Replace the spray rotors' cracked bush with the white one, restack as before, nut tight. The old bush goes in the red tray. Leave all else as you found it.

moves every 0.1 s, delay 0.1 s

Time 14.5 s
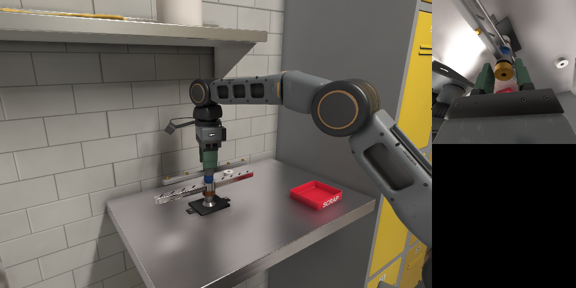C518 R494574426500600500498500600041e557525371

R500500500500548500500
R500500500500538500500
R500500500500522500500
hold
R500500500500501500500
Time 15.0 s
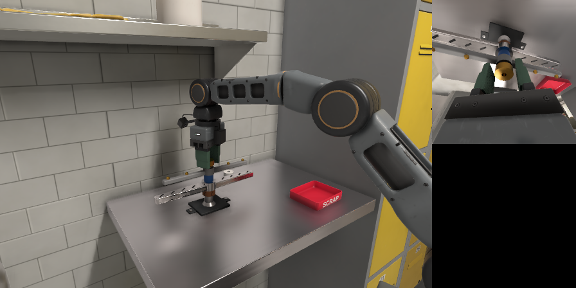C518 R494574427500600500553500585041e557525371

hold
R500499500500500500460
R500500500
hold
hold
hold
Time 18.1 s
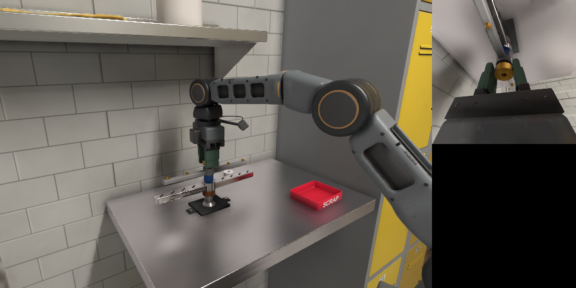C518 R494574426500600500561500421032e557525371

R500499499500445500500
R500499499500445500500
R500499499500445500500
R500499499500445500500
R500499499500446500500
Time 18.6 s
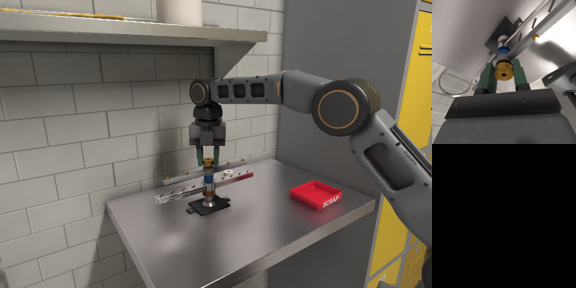C518 R494574427500600500600500502032e557525371

R500499499500452500500
R500499499500461500500
R500499499500478500500
hold
R500500500500499500500
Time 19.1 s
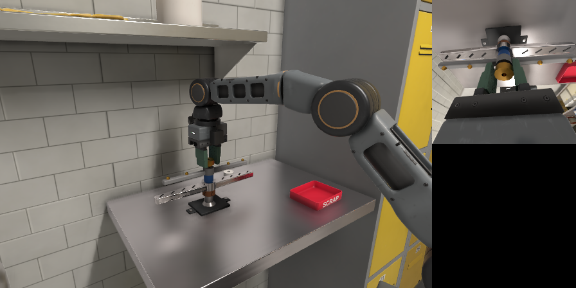C518 R494574427500600500577500564032e557525371

hold
hold
R500500499500500500510
R500500499500500500509
hold
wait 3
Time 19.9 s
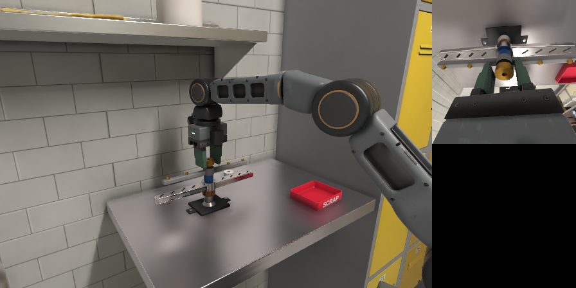C518 R494574426500600500577500564041e557525371

R500500501500503500500
R500500500500516500500
R500500500500531500500
R500499500500543500500
R500499500500551500500
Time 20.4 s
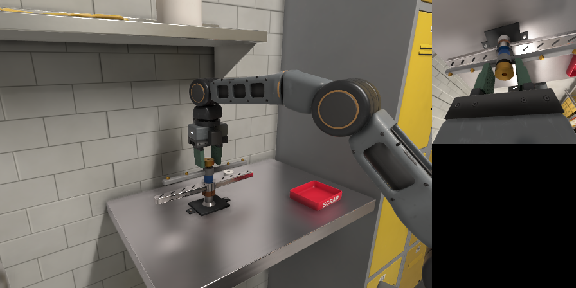C518 R494574426500600500593500536041e557525371

R500500500500554500500
R500500500500555500500
R500500500500556500500
R500500500500555500500
R500500500500555500500
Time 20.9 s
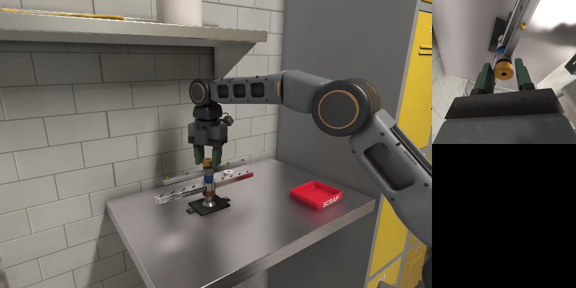C518 R494574426500600500585500448041e557525371

R500500500500555500500
R500500500500555500500
R500500500500555500500
R501500500500555501500
R501500500500555501500
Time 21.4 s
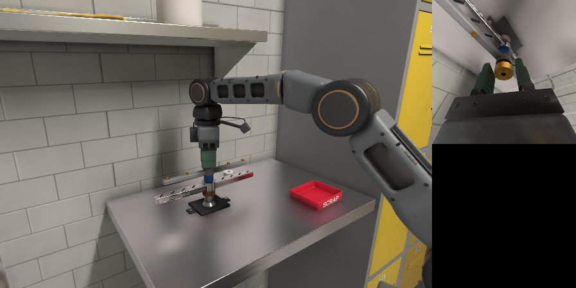C518 R494574426500600500498500400041e557525371

R500500500499555500500
R499500500499555500500
R500500500500555500500
R501499500500555500500
R500500500500555500500
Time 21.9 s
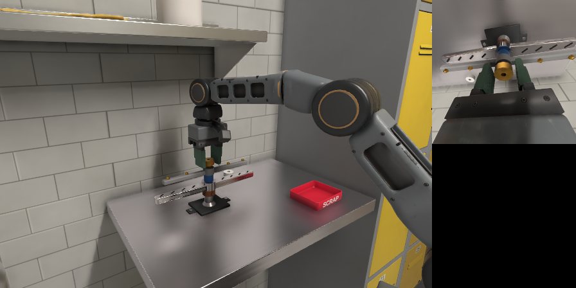C518 R494574426500600500409500459041e558525371

R500500500500555500500
R500500500500555500500
R500500500500555501500
R500500500500555501500
R500500500499555500500
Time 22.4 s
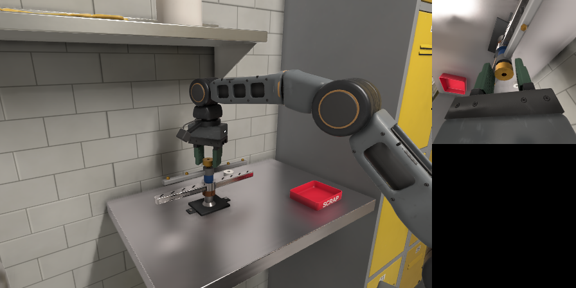C518 R494574426500600500419500558041e558525371

R500500500499555500500
R500500500500555500500
R500499500500555500500
R500500500500554500500
R500501500500548500500
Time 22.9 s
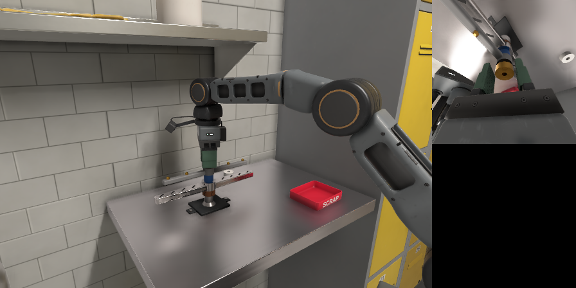C518 R494574426500600500509500600041e557525371

R500500500500538500500
R500500500500522500500
hold
R500500500500501500500
hold
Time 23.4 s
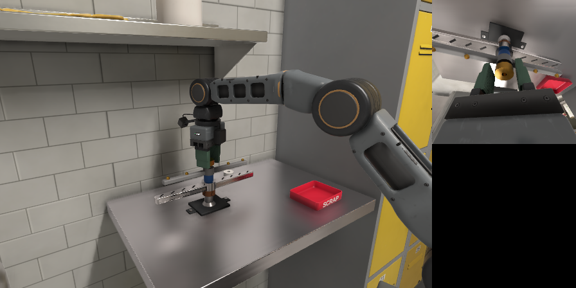C518 R494574426500600500553500585041e557525371

R500500500500500500460
hold
hold
hold
hold
hold
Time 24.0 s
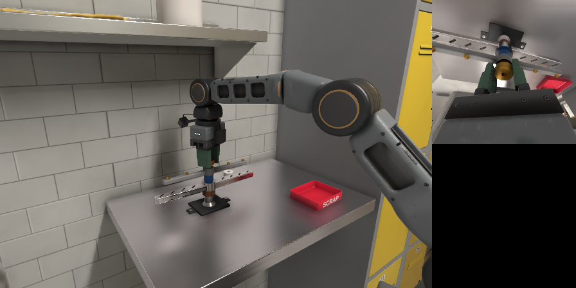C518 R494574426500600500553500585031e558525371

R500500500500497500500
R500500500500484500500
R500500500500469500500
R500500500500457500500
R500500500500449500500
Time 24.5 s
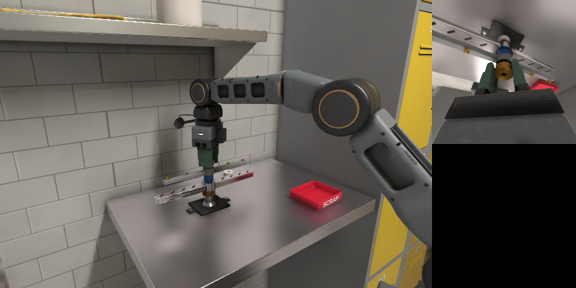C518 R494574426500600500523500597030e558525371

R499500500500446500500
R499500500500445500500
R499500500500444500500
R500500500500444500500
R500500500501445500500
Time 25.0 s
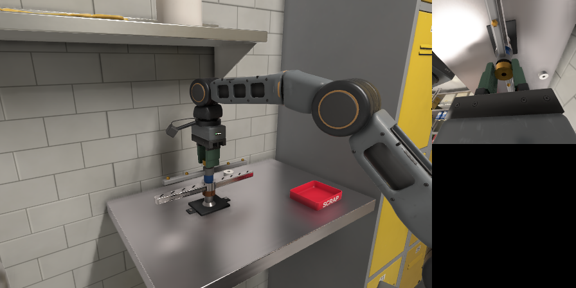C518 R494574426500600500429500570030e557525371

R500500500501445500500
R500500500500445500500
R500500500500445500500
R500500500501445500500
R500500500501445500500
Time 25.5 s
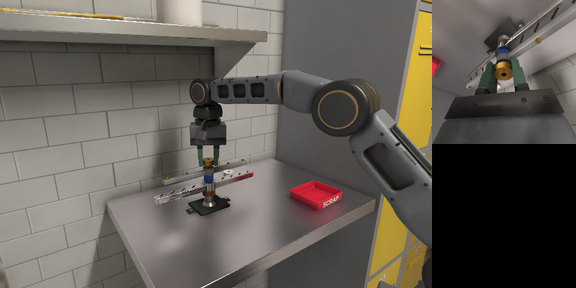C518 R494574427500600500403500475030e557525371

R500500500500444500500
R500500500500445500500
R500500500501445500500
R500500500501445500500
R500500500500444500500
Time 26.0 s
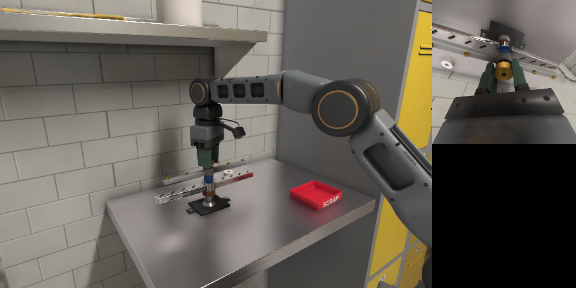C518 R494574426500600500473500404030e557525371

R500500500500444500500
R500500500501445500500
R500500500501445500500
R500500500500445500500
R500500500500445501500
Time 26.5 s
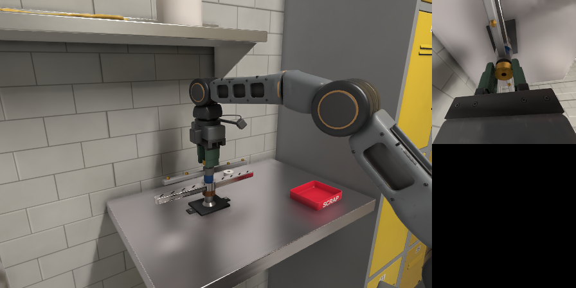C518 R494574426501600500569499428030e557525371

R500499500500445501500
R500498500500444500500
R500498500500444500500
R500497500500446501500
R500496500500453501500
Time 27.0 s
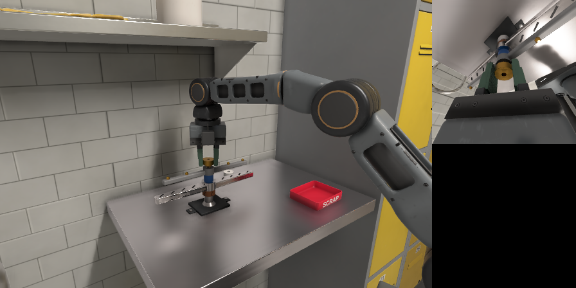C518 R494574426501600500597500523030e557525371

R500496500500462500500
R500496500500478501500
R500496500500492501500
hold
hold
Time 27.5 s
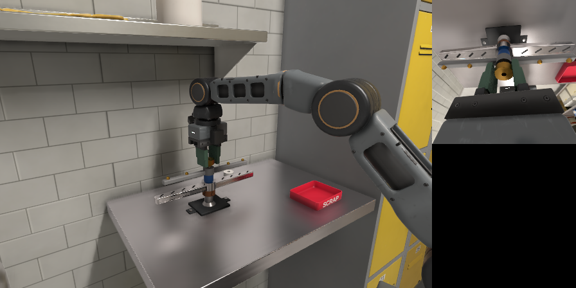C518 R494574426500600500577500564030e558525371

R500496500500500500511
hold
hold
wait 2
R500501500
R500501500500503500500
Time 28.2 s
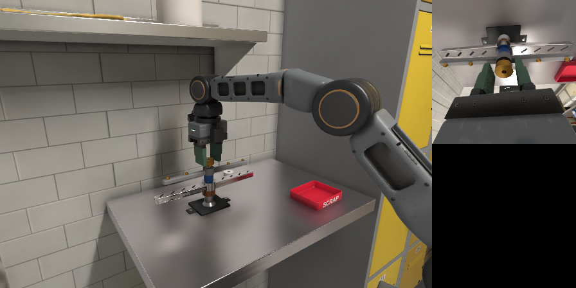C518 R494572426500600500577500564041e557525371

R500500500500516500500
R500501500500531500500
R500501500500543500500
R500500500500551500500
R500500500500555500500
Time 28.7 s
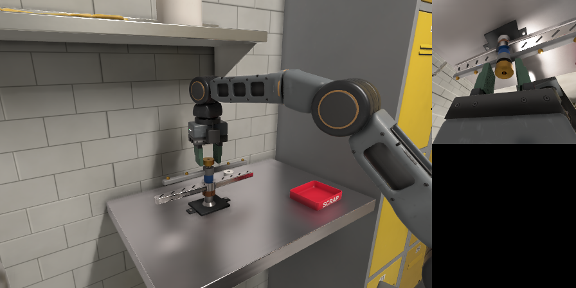C518 R494573426500600500598500518041e557525371

R500501500500555500500
R500500500500555501500
R500500500500555501500
R500500500499555500500
R500501500499555500500
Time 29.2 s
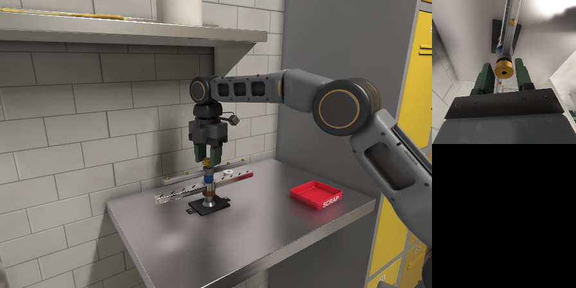C518 R494573426500600500566500425041e557525371

R500501500500555500500
R500500500500555500500
R500500500500555500500
R500500500500556500500
R500500500500555500500
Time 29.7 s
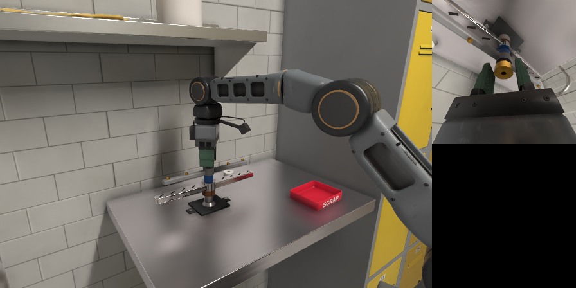C518 R494573426500600500478500402041e557525371

R500500500499555500500
R500500500499555501500
R500500500500555500500
R500500500500555500500
R500501500500555500500
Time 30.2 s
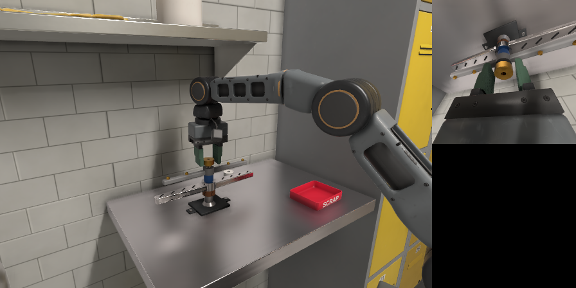C518 R494573426500600500405500469041e557525371

R501500500500556500500
R500500500500556500500
R500500500500555500500
R500500500500555500500
R500500500500555501500
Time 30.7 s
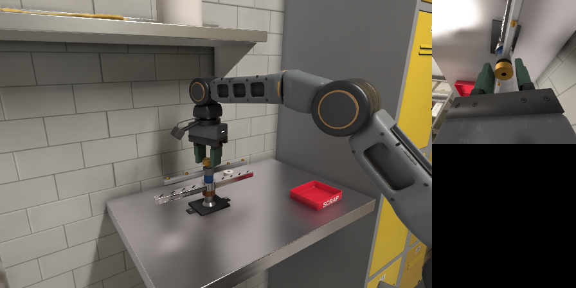C518 R494573426500600500425500567041e557525371

R500501500500555501500
R500501500500555500500
R500501500499554500500
R500500500500547500500
R501500500500538500500
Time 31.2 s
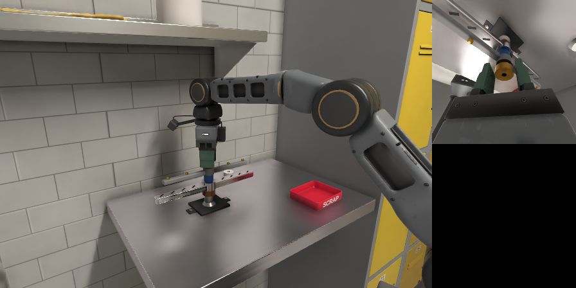C518 R494574426500600500528500596041e557525371

R500500500500522500500
hold
hold
R500500500500500500500
hold
R500500500500500500460
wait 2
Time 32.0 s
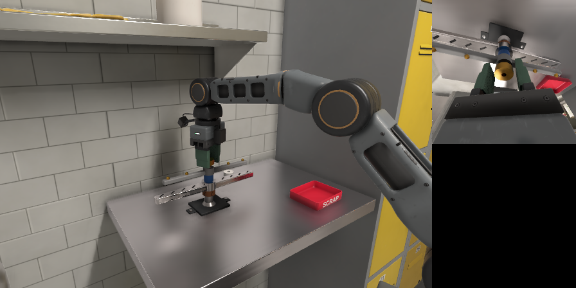C518 R494574427500600500553500585041e557525371

hold
hold
hold
R500500500500497500500
R500500500500484500500
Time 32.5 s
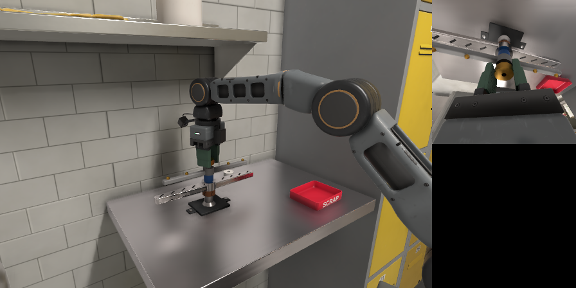C518 R494574426500600500552500585032e557525371

R500500500500469500500
R500500500500457500500
R500500500500449500500
R500500500500446500500
R500499500500445500500
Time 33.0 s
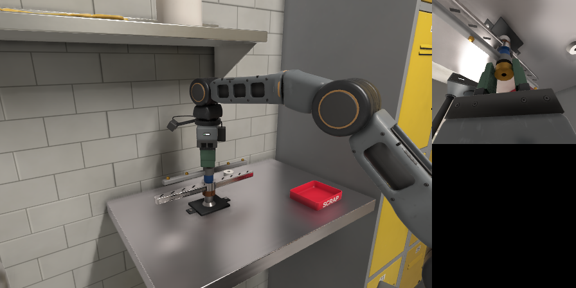C518 R494574426500600500484500599032e557525371

R500499500500445500500
R500499500501445500500
R500499500501445500500
R500499500501444500500
R500500500501444500500
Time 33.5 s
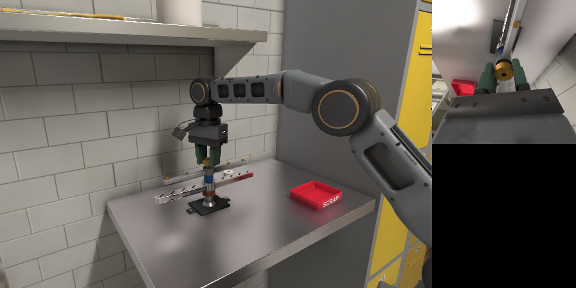C518 R494574426500600500411500546032e557525371

R500500500501445500500
R500500500501445500500
R500500500501445500500
R500500500501445500500
R499500500501445500500
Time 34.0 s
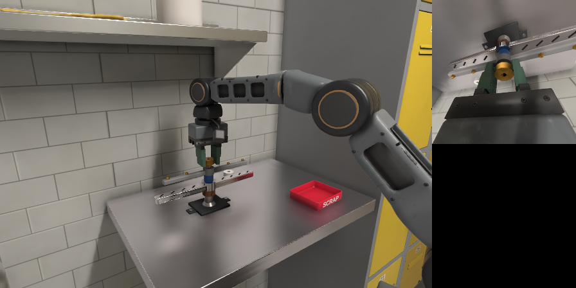C518 R494574426500600500422500438032e557525371

R499499500501445500500
R499499500500445500500
R499499500500445501500
R499499500501444501500
R499499500501444500500
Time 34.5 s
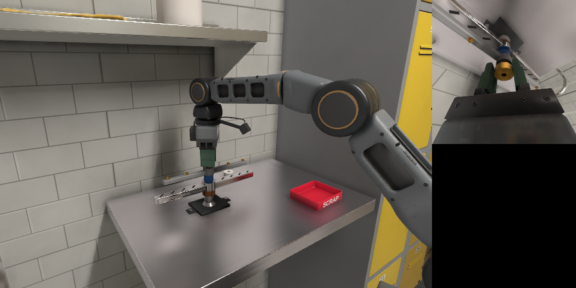C518 R494574426500600500503500400032e557525371

R499499500500445500500
R499499500500445501500
R500499500500445501500
R500499500500445500500
R500498500500445500500
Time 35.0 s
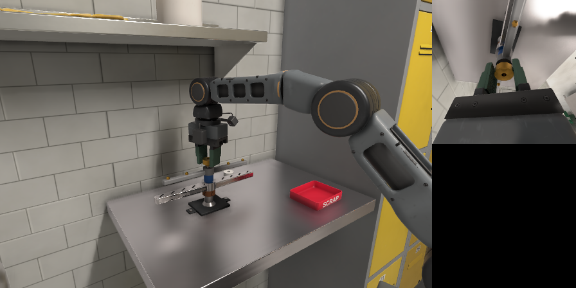C518 R494574427501600500592499462032e557525371

R500497499500445501500
R500497499500446501500
R500496499500452500500
R500495499500462500500
R500495499500478501500
